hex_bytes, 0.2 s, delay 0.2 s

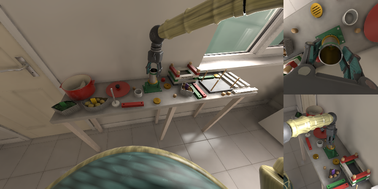R 83 367 582, 0 100 1, -85 -1 53, 64. Camera 520, 0 71 70, 100 0 0

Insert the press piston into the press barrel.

8018018008008008005C1
